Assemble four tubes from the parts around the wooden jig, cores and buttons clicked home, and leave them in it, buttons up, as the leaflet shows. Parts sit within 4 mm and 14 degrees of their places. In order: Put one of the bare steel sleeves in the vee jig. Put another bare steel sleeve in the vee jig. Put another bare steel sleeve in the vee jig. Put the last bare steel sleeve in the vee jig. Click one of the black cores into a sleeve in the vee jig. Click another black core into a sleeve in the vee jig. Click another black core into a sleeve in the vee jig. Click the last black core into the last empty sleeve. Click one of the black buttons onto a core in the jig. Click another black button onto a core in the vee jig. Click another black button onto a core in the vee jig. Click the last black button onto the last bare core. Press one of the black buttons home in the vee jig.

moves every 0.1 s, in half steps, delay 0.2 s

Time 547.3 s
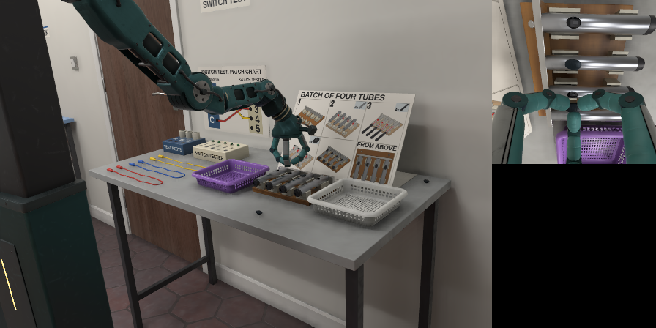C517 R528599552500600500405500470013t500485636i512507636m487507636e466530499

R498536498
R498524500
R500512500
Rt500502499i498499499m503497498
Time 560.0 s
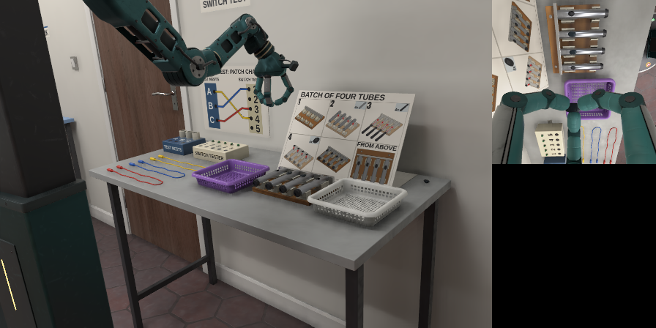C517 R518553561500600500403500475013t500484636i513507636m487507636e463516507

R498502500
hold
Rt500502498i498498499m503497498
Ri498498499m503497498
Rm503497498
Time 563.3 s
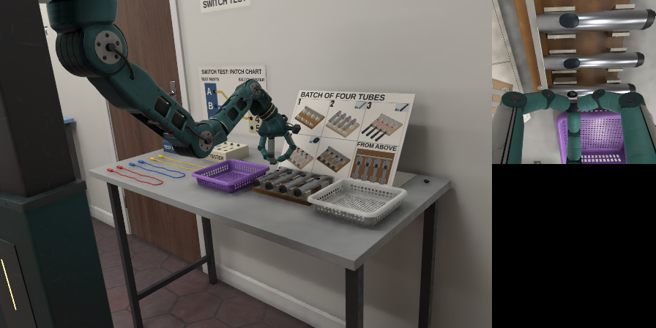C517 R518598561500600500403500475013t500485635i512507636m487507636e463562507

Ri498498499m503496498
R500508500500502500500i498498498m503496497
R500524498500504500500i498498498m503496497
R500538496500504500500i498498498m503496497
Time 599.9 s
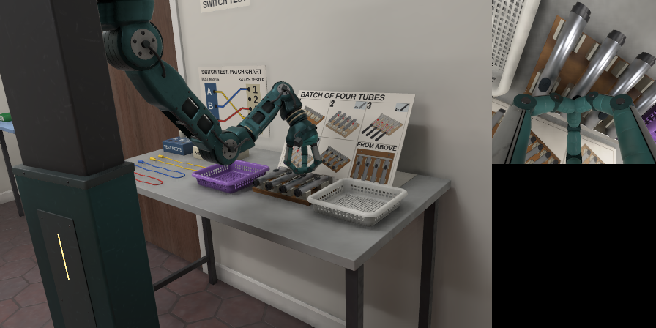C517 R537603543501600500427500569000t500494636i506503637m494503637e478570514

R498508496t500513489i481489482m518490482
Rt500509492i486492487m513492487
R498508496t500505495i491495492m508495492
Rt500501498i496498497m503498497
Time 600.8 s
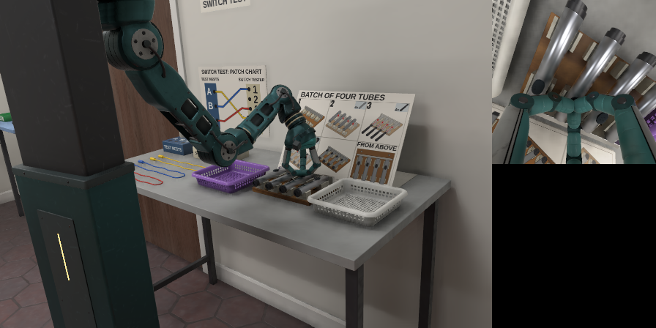C517 R536604543501600501428500569000t500492635i506503636m493504636e478570514

R500492498t500498500i501501499m499501499
R500474500t500493501i506504501m494503501
R500456500500498498500t500491501i509505500m492504501
R500448500502494494500t500495501i506503501m495503501
R500450500501490490500t500493500i507504500m493504500
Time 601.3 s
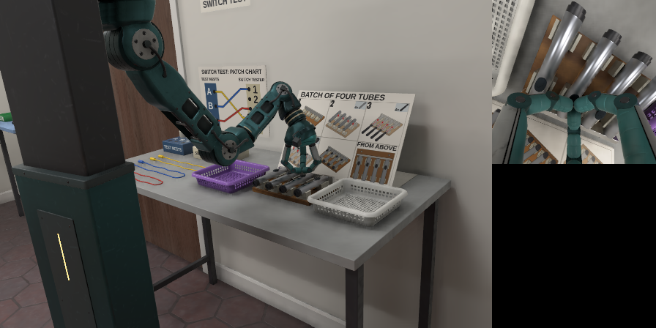C517 R536599543501600500427500568010t500486636i511506636m488507636e479570515

R502456500499490490500t500490500i509505500m491505500
R500474500500494494500t500485502i513507500m487507500
R500490500t500486504i514508505m486508505
Rt500487508i513507508m487507508
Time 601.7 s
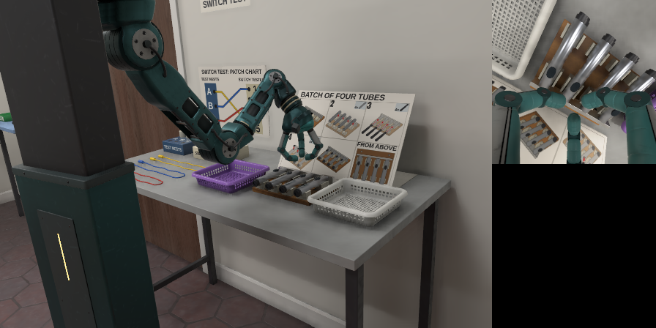C517 R537591543507600501423505564034t500474637i522512636m479512636e478569515

Rt500492506
hold
Ri501500501m499500501
Rt500501500i499500500
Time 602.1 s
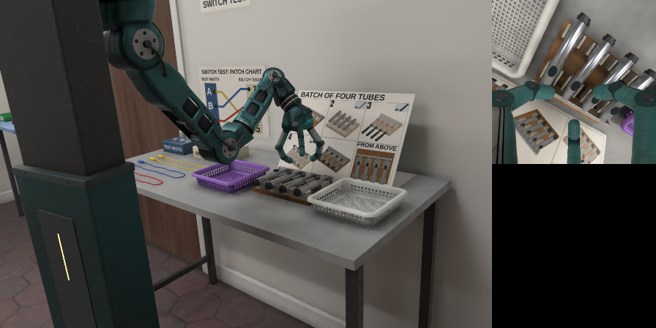C517 R537590543507600501423505564061t500461644i534520644m466519644e478569515

hold
hold
hold
Rm501500500
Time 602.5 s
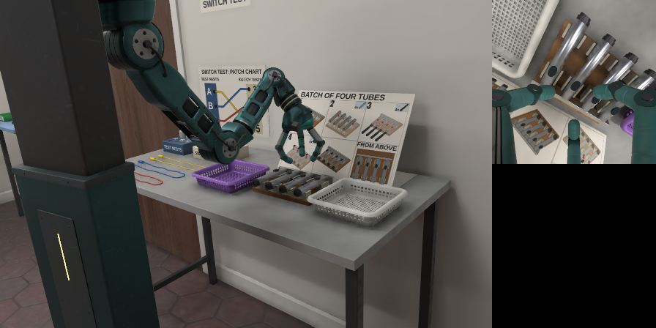C517 R537591543507600501423505564060t500462644i533519644m466520644e478569515

hold
hold
hold
hold
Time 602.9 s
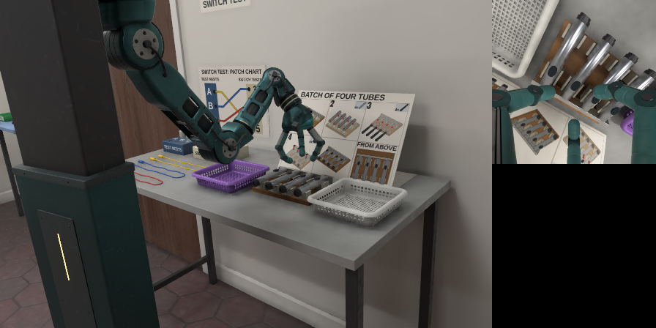C517 R537590543507600501423505564060t500462644i533519644m467519644e478569515

hold
hold
hold
hold
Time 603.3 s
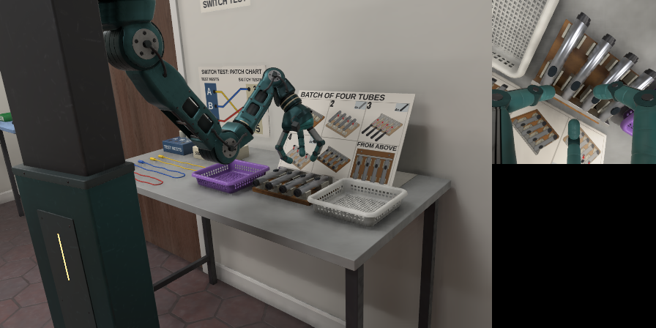C517 R537591543507600501423505564060t500462644i533519644m467519644e478569515

done
